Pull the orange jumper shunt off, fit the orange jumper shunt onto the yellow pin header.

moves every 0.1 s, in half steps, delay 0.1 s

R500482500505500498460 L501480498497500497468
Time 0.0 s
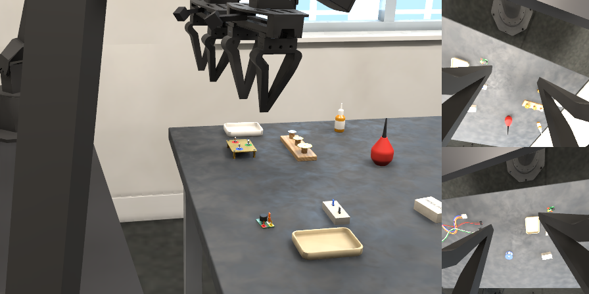C520 R509552428499600498469502595066 L495558485498600501470498595066

R506494507506490496460 L507492499493490497500
R515512515509476495464 L515510496487476501500
R522536529514458493500 L528532490478456506500
R528558542517444492500 L537554490471440512500
R532572551519434491500 L541566485466430514500
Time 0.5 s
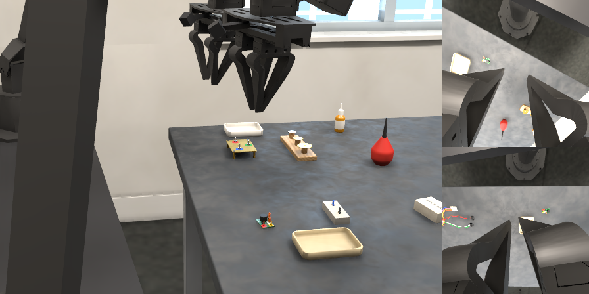C520 R510555431501600502454498589012 L497561483496600494456504590034

R535576554520430489500 L542570479463426515500
R535578556522428490500 L542570474461424514500
R534578558522426490500 L540570472461424514500
R531578559522426490500 L543570471461424514500
R529578560522428490500 L543570471461424514500
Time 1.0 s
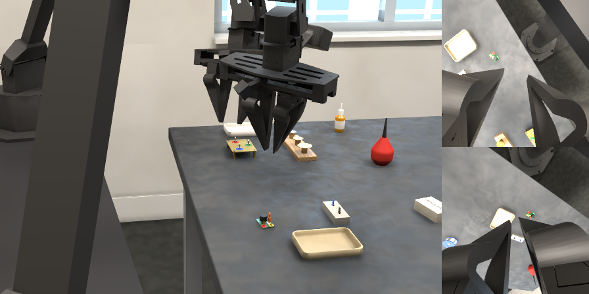C520 R516572442503599516415494552012 L504577479496595468417514554034

R525574563523428488500 L541570470461422516500
R523568569523428486500 L539568471461422516500
R517564571525428487500 L536568467461422514500
R510562572524428489500 L531566459461424514500
R507550569524436491500 L526558461467432512500
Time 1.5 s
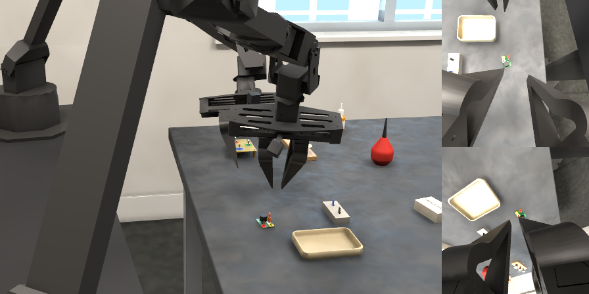C520 R519590454497596529400497499012 L511593473509584446401511501034

R503536558521450492500 L519546465472444510500
R503516545516468494500 L512528472480462507500
hold
hold
R506478516508498497500
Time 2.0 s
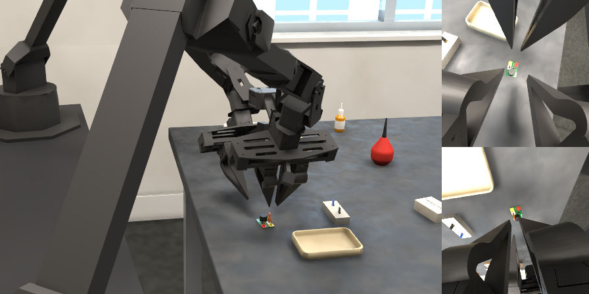C520 R518600461491593535405502470012 L515603468522576439405502469034

hold
hold
R503478514 L504490491
R498480519505498498500 L512490483497500497500
R496484524 L517496477
R496488529 L521500472498500495500
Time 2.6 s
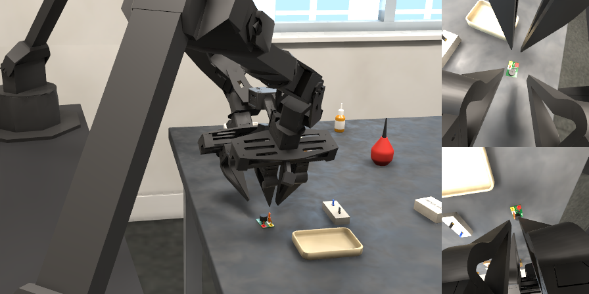C520 R518600462491593535405502470012 L515604468521576439405502469034

R495492531 L520506474
R497494532508500497500 L516512478500498496500
R497494527 L514512482
R499492523 L513506486
R498488519 L513498486
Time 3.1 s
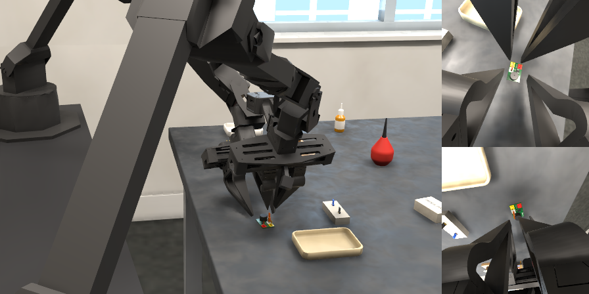C520 R518602465491593535405503469012 L516609466522577440405502468034

R499484517 L512488488
hold
hold
R498480514 L509484489498502495493
R499482513505500498500 L509482489
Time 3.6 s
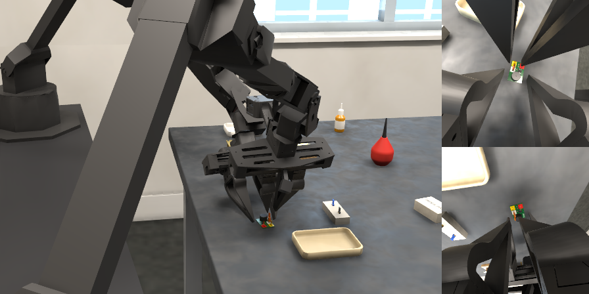C520 R518604465492593536405503469012 L517611465522577440405502467034

R497484512
R498486510 L507482490498502495493
R497488512
R496488509503500499500 L505482489497502497493
R496488509
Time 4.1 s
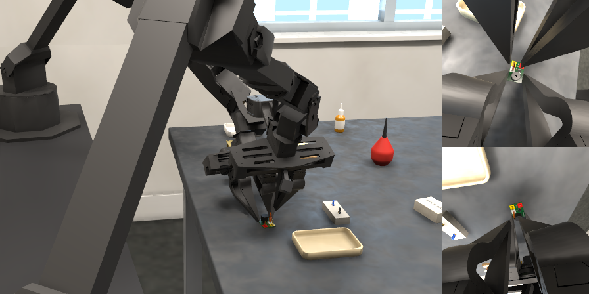C520 R518604466492593536405504470012 L517611465522577440405502468020

L505482489497500497493
L507480490498500495504
hold
hold
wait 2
R503484514 L501494494501502498490
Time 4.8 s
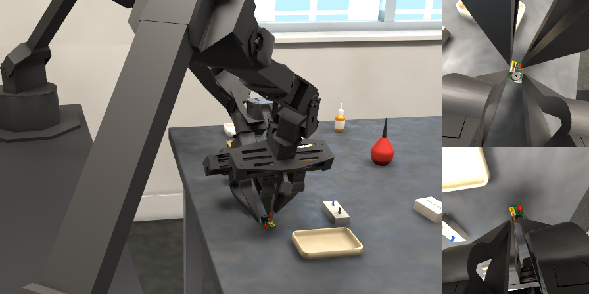C520 R518605465492593535405503470012 L517611465523577440405503468019

R507486514507498499500 L494504498502504501500
R509488515 L494506499
R512488514
R512486512
hold
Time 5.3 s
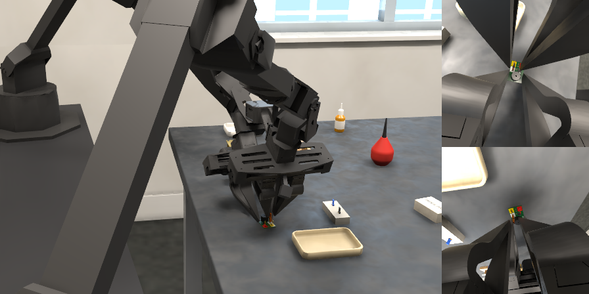C520 R518606465491593536405503468012 L517611465523577440405503468019

hold
hold
R511478509506502496488
hold
hold
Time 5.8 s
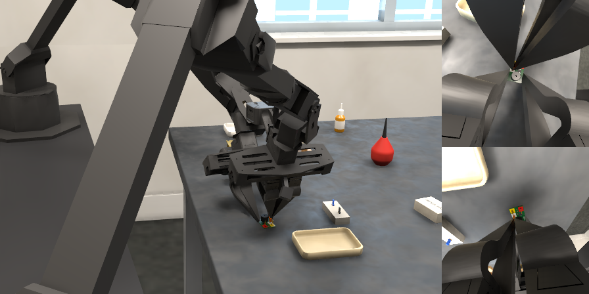C520 R518606466491593536405503469000 L517611465523577440405503468019

hold
R509476508
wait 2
R508452512509500495500
R506432516511500496500
R505422518
R505416518
R507416520 L496506500
R507420520
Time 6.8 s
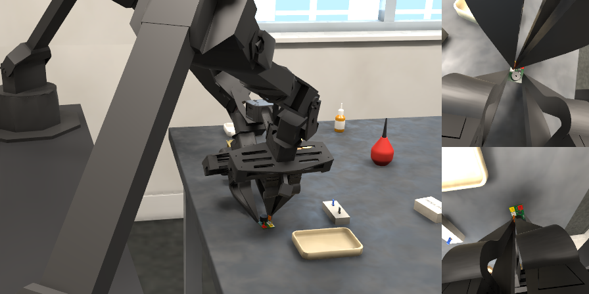C520 R518605465491593535405502468001 L517611465522577440405502468019

hold
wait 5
R504472511505500498500 L509472493496500494500
hold
hold
hold
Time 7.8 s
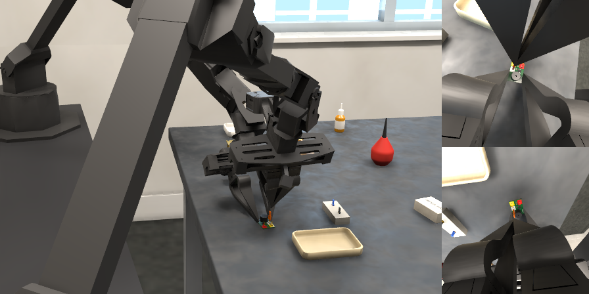C520 R518602465491593536405503468000 L517611465522577440405503468019

L509474495
R505470513508502497512 L508478497498500495500
R504464515 L504488502501500498500
R504462517511502496500 L500498504503502499500
R503466514509502495500 L500498504
R503470514
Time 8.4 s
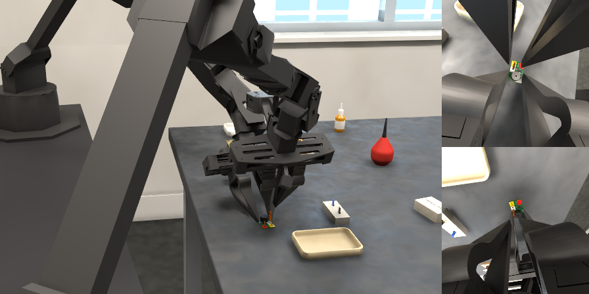C520 R518602466491593536405503469012 L517611465522577440405503468019

R500472511
hold
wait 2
R497474507505500498500
R498480506
R496486505
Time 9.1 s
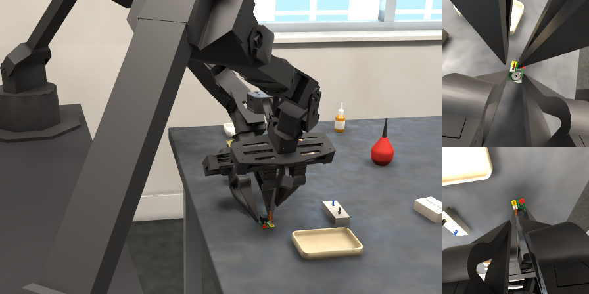C520 R518602466492593537405504470012 L517611465522577440405503468019

R496492505503500499500
R495492507
R495492507
R495492507503498499500
hold
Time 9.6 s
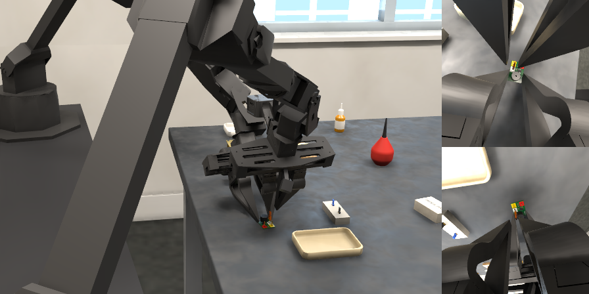C520 R518604466493593537405504470012 L517611465522577440405503468019

hold
hold
R493492506502498501500
R491496505
R489498504500498500500
R491498505500498500500
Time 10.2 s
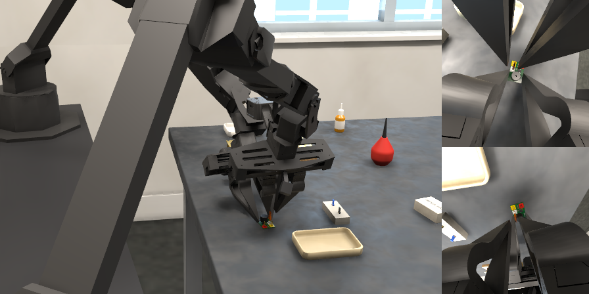C520 R518605465492593536405503470012 L517611465522577440405503468019

R491496505
hold
hold
hold
R497484507503498499488
R499482508
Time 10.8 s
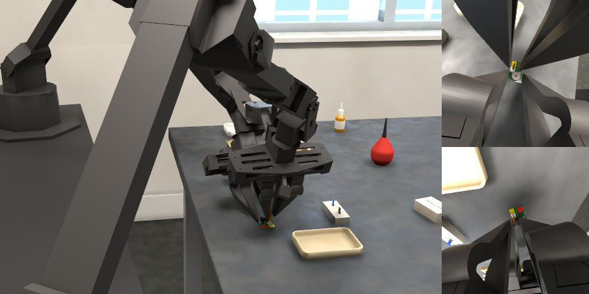C520 R518606465492593535405503470012 L517611465522577440405503468019

R499480508505498498500
hold
L500498504
hold
hold
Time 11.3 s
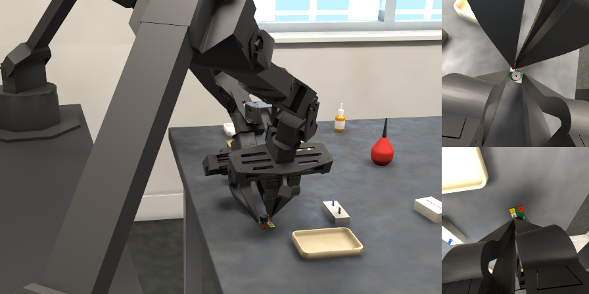C520 R518606465492593535405503469000 L517611465522577440405503469019

R503456512508500497500
R508436517511500496500
R508428517
R507424518
R507426518
R507434518
hold
